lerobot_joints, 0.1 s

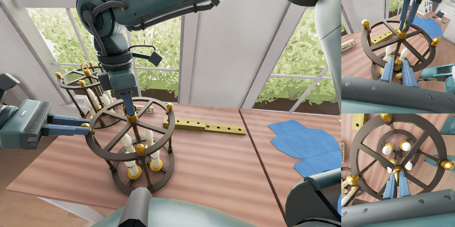R joints 135 3 -117 88 -42 75 144, 404 37 294, 0 0 -100, -97 -23 0, 7. L joints 102 81 -99 125 -42 46 -54, 382 161 272, 16 -85 -50, -98 -19 -1, 20. Torso joints 380. Base. Camera 112 -17 517, 74 -16 -66, -21 -98 0
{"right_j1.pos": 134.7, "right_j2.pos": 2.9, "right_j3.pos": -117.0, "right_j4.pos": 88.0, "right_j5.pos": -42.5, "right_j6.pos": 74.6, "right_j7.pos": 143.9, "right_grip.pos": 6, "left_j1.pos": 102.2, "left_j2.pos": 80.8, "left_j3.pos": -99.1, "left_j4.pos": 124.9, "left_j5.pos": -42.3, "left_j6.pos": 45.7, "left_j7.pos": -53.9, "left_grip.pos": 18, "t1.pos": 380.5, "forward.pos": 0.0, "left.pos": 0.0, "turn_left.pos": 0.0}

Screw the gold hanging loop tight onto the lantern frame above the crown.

{"right_j1.pos": 130.6, "right_j2.pos": 4.8, "right_j3.pos": -112.1, "right_j4.pos": 87.8, "right_j5.pos": -47.8, "right_j6.pos": 77.8, "right_j7.pos": 121.0, "right_grip.pos": 42, "left_j1.pos": 102.3, "left_j2.pos": 80.9, "left_j3.pos": -99.1, "left_j4.pos": 124.9, "left_j5.pos": -42.3, "left_j6.pos": 45.8, "left_j7.pos": -53.9, "left_grip.pos": 15, "t1.pos": 380.5, "forward.pos": -0.2, "left.pos": 0.1, "turn_left.pos": 0.0}
